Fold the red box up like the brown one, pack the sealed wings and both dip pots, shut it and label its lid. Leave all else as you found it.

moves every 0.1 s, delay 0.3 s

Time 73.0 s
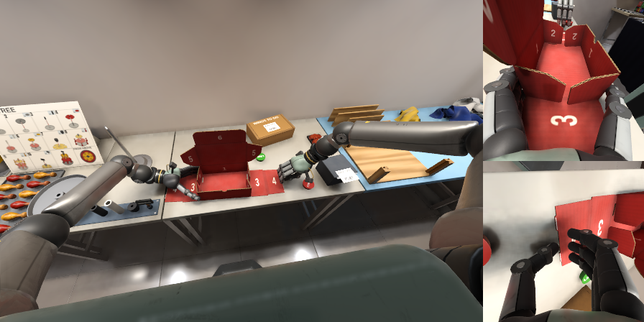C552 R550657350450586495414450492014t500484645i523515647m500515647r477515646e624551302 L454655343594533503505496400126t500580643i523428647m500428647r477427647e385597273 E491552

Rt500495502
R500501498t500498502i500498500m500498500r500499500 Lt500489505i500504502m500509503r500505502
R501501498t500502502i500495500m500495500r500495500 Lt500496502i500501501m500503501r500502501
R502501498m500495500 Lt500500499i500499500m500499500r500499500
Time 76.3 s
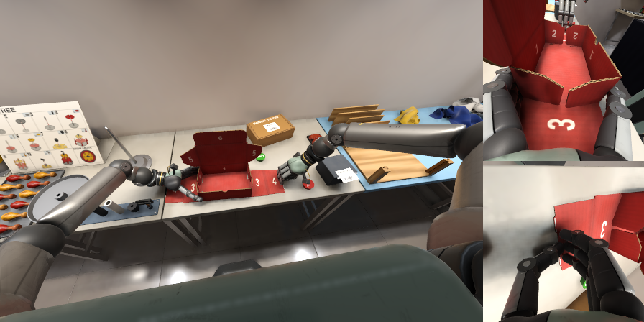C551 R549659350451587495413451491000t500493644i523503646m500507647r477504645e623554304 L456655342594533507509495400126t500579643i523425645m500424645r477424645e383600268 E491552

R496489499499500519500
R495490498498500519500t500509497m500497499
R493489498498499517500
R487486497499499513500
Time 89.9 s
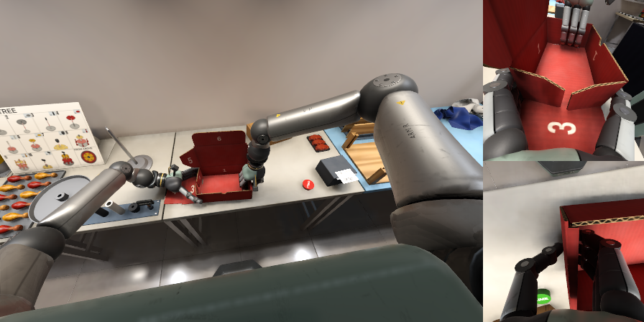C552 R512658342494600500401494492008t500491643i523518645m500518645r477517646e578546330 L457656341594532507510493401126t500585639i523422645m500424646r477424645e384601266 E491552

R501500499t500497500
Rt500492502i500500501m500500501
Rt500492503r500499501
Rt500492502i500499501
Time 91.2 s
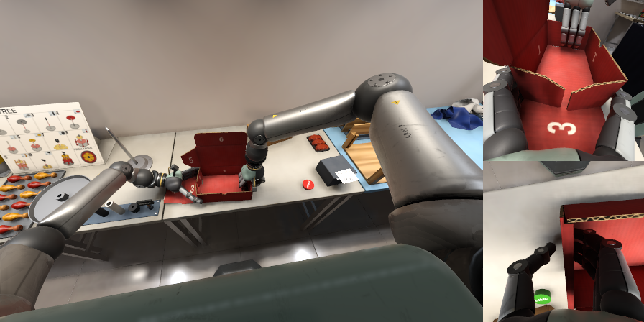C552 R512659342497600500400496492024t500478645i523520647m500520647r477520647e576546330 L457656341594532507510493401126t500585639i523422645m500424646r477424645e384601266 E491552

R498485499500500510500t500501500i500498500m500499500r500499500 Lt500501500i500500501m500500501
R499479499499501517500 Li500499500m500499500r500499500
R500477498498501522500 Lt500501499i500499499m500499499r500499499
R504477499498500526500 Lt500501499i500499499m500499499r500498499
R507480500498499529500t500502500i500498500m500498500r500498500e562513467 Li500498499m500498499r500498499
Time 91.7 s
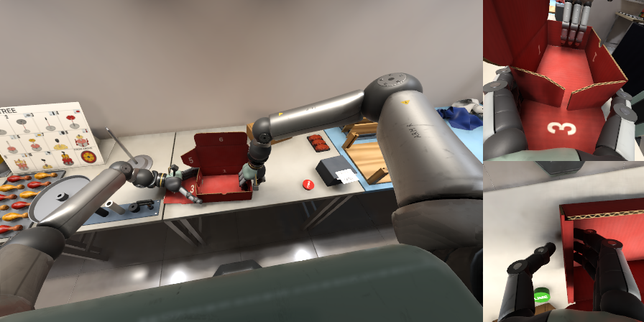C552 R511655342489599500401489492024t500478645i523521647m500520647r477521647e582545329 L457656341594532507510493401126t500585639i523422645m500423646r477424645e384601266 E491552

R509484500498500528500t500505500i500495500m500495500r500495500e552514465 Lt500505496i500495496m500495497r500494496
R509489500498500524500t500505500i500495500m500495500r500495500 Lt500509493i500491493m500489492r500490493
R508494500499500519500t500505500i500495500m500495500r500494500 Lt500511491i500487489m500488491r500489492
R506498500500500513500t500505500i500495500m500495500r500494500 Lt500506495i500491493r500491494
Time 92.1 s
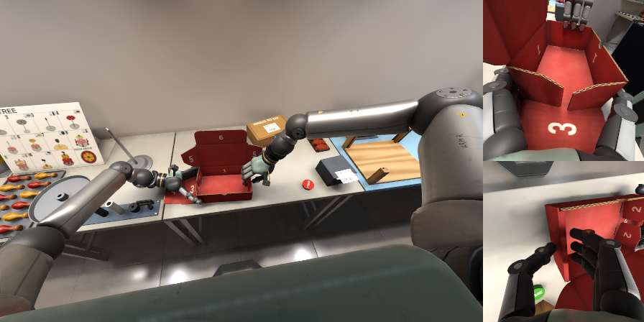C552 R511646342454589497412454493022t500479645i523519647m500519647r477519647e607549317 L457656341594532507510493401126t500587638i523420644m500422645r477422644e383601266 E491552

R503499499500500507500t500501500i500499500m500499500r500499500 Lt500501499i500496497
R501500499t500507498i500496499m500496499r500496499 Lt500498502
R500504499t500501500i500498500m500498500r500498500 Lt500497503i500501501
R499509499t500503499i500498499m500498499r500498499
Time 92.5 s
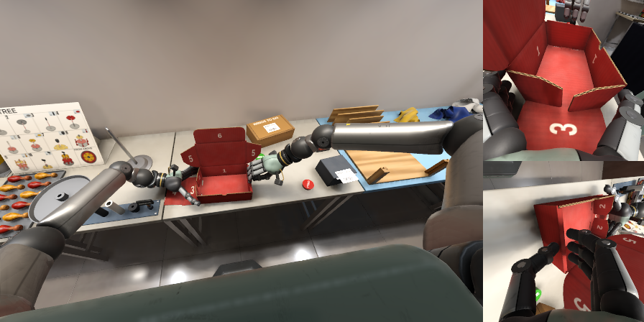C552 R514643342431572495428431494010t500485645i523513647m500513647r477513647e619554307 L457656341594532507510493401126t500595631i523409635m500411637r477412637e383601266 E491552

R498510499t500509496i500495498m500495498r500495498
R497510499t500501500i500499500m500499500r500499500
R498512499t500502499i500498500m500498500r500498500
R498516499
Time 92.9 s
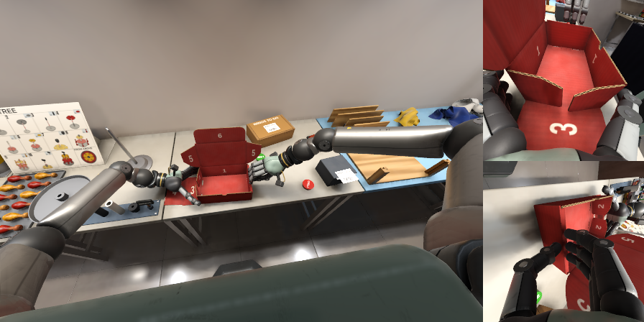C552 R514645342429570495430429494005t500488644i523510646m500511646r477510647e620556307 L457656341594532507510493401126t500593633i523409635m500409635r477409636e383601266 E491552

Rm500498500
hold
R500509498
R501505497r500496499
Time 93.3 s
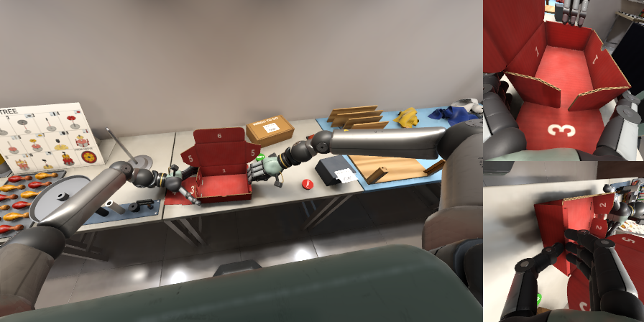C551 R513646343428569496431428494002t500492643i523511646m500511646r477511646e618557308 L457656342594532507510493401126t500593634i523409635m500409635r477409636e383601268 E491552

R500504497
hold
hold
R502495498499499498500 L488499496501501500500
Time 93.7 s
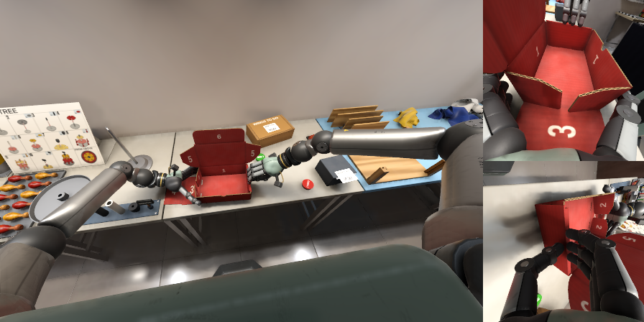C551 R513646343428569495431428494002t500492643i523512646m500512647r477512647e619557308 L457656342594532507510493401126t500593634i523409635m500409635r477409636e384601267 E491552

R501484498499499497500t500496501i500500499m500501500r500501500 L476498493502502501500t500498501i500502501m500502502r500501501
R494477498501499494500t500489502i500508500m500508500r500508500 L469490493501501505500i500501501m500502501
R487477497501499488500t500485502i500513501m500513501r500513501e483478516 L470482493500501508500t500493504i500504502m500505502r500503502
R478483496501500479500t500487502i500511501r500511501e461469533 L474477492500500510500t500499502i500502502m500503502
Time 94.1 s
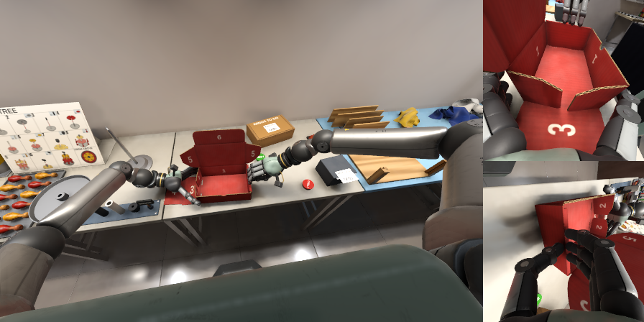C551 R513645342429570495430429494001t500492643i523510646m500510646r477510646e619556307 L455656341594532506509493401126t500593634i523409635m500409635r477409636e383600267 E491552

R470491497502500471500r500507500e436468545 L479478490500498510500t500501500i500500501m500501501r500501501
R466499498503500467500i500503500m500503500e417478547 L486483485500497508500t500494504i500504503m500504503r500505503
R467506498504500467500e405492540 L492488481499497504500t500497502i500502502m500501501r500502502
R470518497503500471500e403503529 L497491478499497502500t500495504i500505504m500504503r500504503
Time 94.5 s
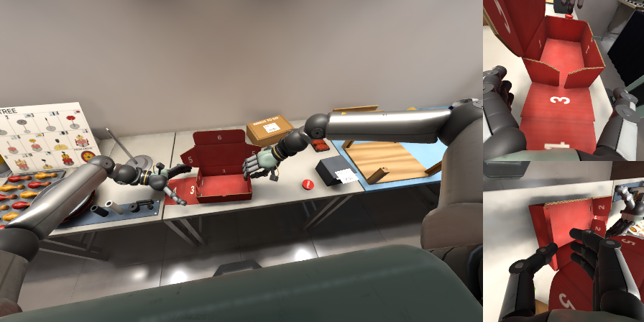C551 R508637342443582495419442493023t500480645i523520647m500520647r477520647e612547314 L442650338591542506509495401126t500589636i523412637m500413638r477411637e375593262 E491552

R475531496502501476500 L499490478500496501500t500496503i500506504m500504503r500504503
R486538497502501485500 L506487484501493500500t500495503r500505503
R495539498501500493500 L514484492502489498500t500495503i500504502m500501501r500502501
R501532499 L522479498504485497500t500488505i500507503m500504502r500504502
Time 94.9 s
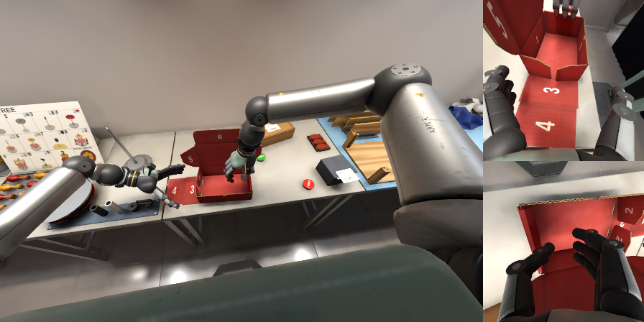C552 R496640341485599499401485491029t500476645i523523647m500523647r477523646e575542330 L439644331586549510514495401126t500587638i523414640m500415639r477414639e369589250 E491552

R502524500 L526475502504483496500t500498501i500503502m500502501r500502501
R501518499 L527474504504482495500t500497502i500504503m500505503r500504503
R500514499 L525475504505482495500i500504502
R500509499t500499500 L517480505504488495500i500505502m500504503r500504503
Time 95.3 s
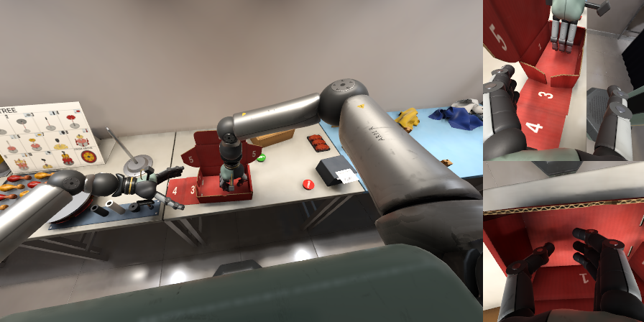C552 R493656341500600500400500492029t500476645i523523647m500523647r477523646e558551332 L443638327585547525529498404126t500580642i523420643m500418642r477419642e365587236 E491552

L508486508t500497501i500504501m500505502r500506502
L496494514501506498500t500496502i500504501m500506502r500507502
L485499518501515499500t500497501i500504500m500506501
L481500519500517500500t500497500i500503500m500505500r500504500
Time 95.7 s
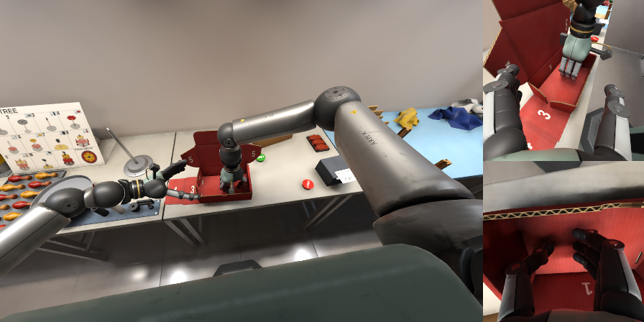C551 R492661342500600501400500492029t500475645i523522646m500522646r477523646e556554333 L452627331579539547551500414126t500578644i523425646m500423645r477422645e364588228 E491552

Ri500502501 L483500518499516500500t500497500i500503500m500504500r500504500
Rm500502501r500501501 L490501519500511500500i500503500m500504500r500504500
Rt500501501 L496502522500505500500t500496500i500504500m500503500r500503500
Ri500503501 L499503524t500495500i500504500m500503500r500502500
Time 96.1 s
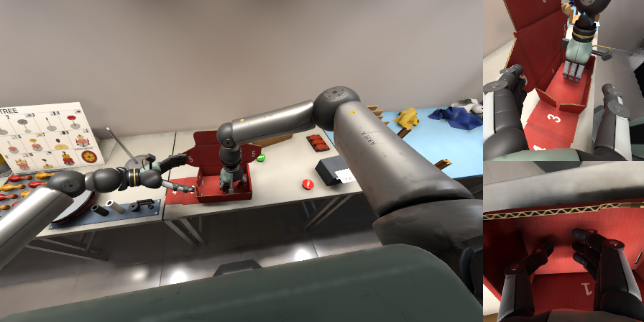C551 R492661342501600500400501491029t500475645i523522646m500522646r477522646e556554333 L448626337586538534536500407126t500574645i523430647m500430647r477430647e366590239 E491552

Rm500503501 L500504524t500495500
Rt500501501 L501503517t500496500
Lt500494501i500502500m500503500r500503500
Rt500501501i500503502m500503501r500501501 Lt500488503i500506501m500507501r500507501
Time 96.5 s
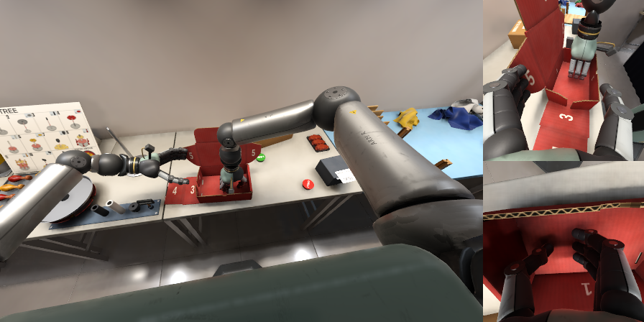C551 R492660342501600500400501492029t500475645i523522646m500522646r477523646e556554333 L445627346589537525527500404117t500570645i523436647m500435647r477435647e370591253 E491552

Lt500486502i500507501m500507501r500508501
Ri500504502 L501499500t500503499i500496499m500497499r500496499
Rm500503501 Li500492499m500494499
Rt500502501 Lt500506498i500493499m500494499r500495499
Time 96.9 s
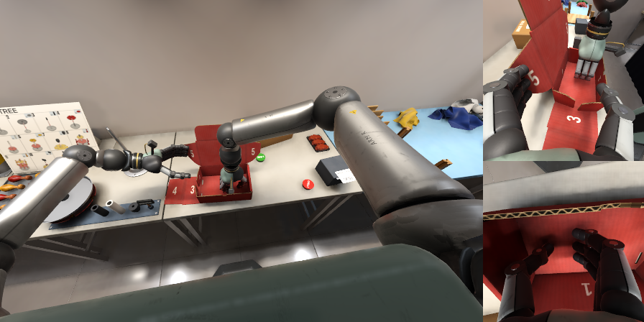C551 R492660342501600501400501492029t500475645i523522646m500522646r477523646e556554333 L445628350589538525527500404106t500563646i523439647m500439647r477439647e372591257 E491552

Rm500503501 L501499496i500495499m500498500r500498499
L501498491500498500500t500498499r500499499
Ri500504501r500501500 L501498487500496500500i500502499m500502499r500502499
Rt500501500 L500498487500496500500t500495500i500501500m500501500r500501500
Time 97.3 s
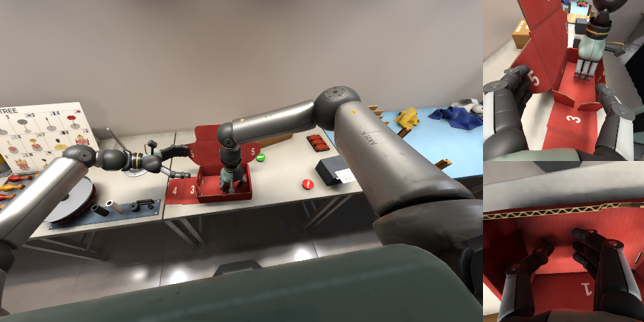C551 R492660342500600500400500492030t500475645i523522647m500523647r477523647e556554333 L445628350589538525527500404108t500564646i523438647m500438647r477438647e372591257 E491552

Ri500505501 L501498487500497500500t500487501i500504501m500505501r500505501
L501497487500497500500t500481501i500507502m500508502r500508502e493495482
L501498488500497500500t500479501i500509502m500510502r500510502
L500499489500498501500t500480499i500510501m500510501r500511501
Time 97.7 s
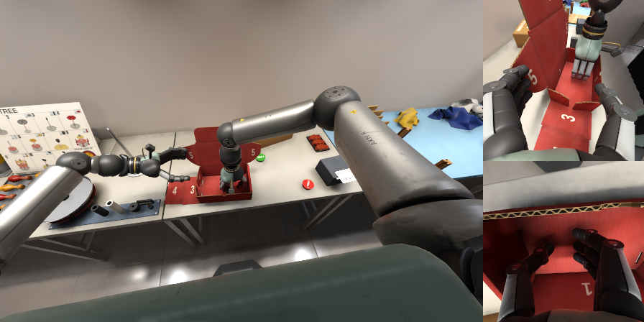C551 R492660342501600500400501492030t500476645i523523647m500523647r477523647e556554333 L445627345588538529531500405104t500561645i523439647m500439647r477439646e369592250 E491552

L499502490t500513499i500496498m500496498r500498499
L498504492500501501500t500515499i500497498m500497498r500498499
L495509495499503503500t500511498i500500498m500500498r500501498
L492515497498507505500t500499498i500506499m500507499r500507499
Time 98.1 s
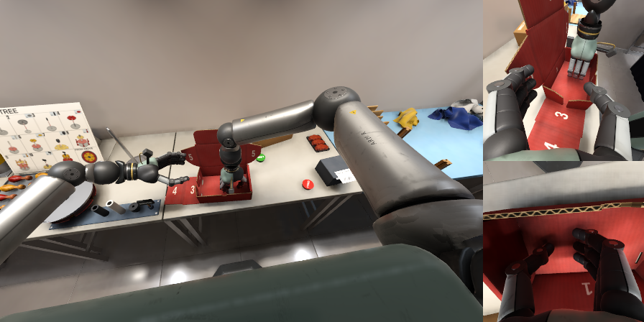C551 R492661342500600500400501492030t500476645i523523647m500523647r477523647e556554333 L444626340587538532535500406074t500540646i523447649m500448649r477449648e366590243 E491552

L489521499498510506500t500492500i500509500m500510500r500510500
L487525501499513507500t500490500i500510500m500511500r500511500
L485524501501516509500t500492500i500511500m500511500r500511500
L484521500504517511500i500512500m500511500r500511500
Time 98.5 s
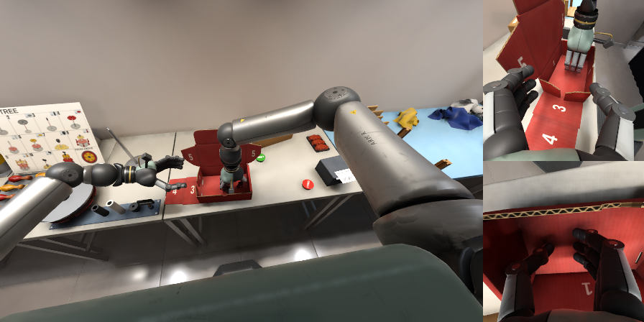C551 R492661342500600500400500492030t500476645i523523647m500523647r477523647e556554333 L442631338586542527530500405085t500551645i523447647m500449646r477450646e366589244 E491552

Rt500501500i500506501 L486513499509517510500t500495500i500512500m500511500r500511500e503483527
R501509499t500501500 L488504499513516509500t500494500i500512500m500512500r500512500e498480518
Rt500500501 L488499499515515509500t500491500i500512500m500512500r500512500
Rt500500501 L489498499516515508500t500490500i500512500m500512500r500512500
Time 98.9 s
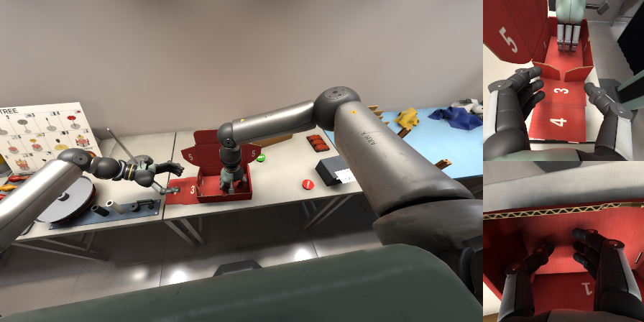C551 R492661342501600500400501492030t500476645i523523647m500523647r477523647e556554332 L435641337584553510508505400064t500543645i523460647m500461646r477463647e369586257 E491552

Rm500502501 L489497499516515508500t500488500i500512500m500512500r500512500e496482506
L489498499515515508500t500488500i500511500m500505500r500505500e496481505
Ri500504502 L489497499516515508500t500488500i500505500m500505500r500505500
L490498499516515508500t500490500m500501500r500501500
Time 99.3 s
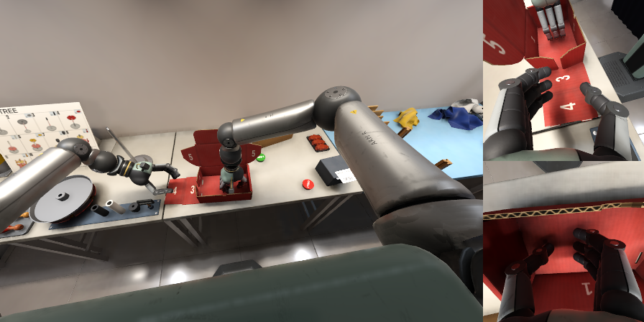C551 R492660342500600500400500492030t500475645i523524646m500523647r477523647e556554333 L430642337579562503483526405042t500535645i523474647m500475647r477477647e368579262 E491552

L490498499516515508500t500491497i500505498m500507498r500507498
Ri500503501 L490498499516515508500t500499500i500501500m500501500r500501500
L490498499515515508500t500498500i500501500m500502500
L490500500515515508500t500496499i500501500m500501500r500501500
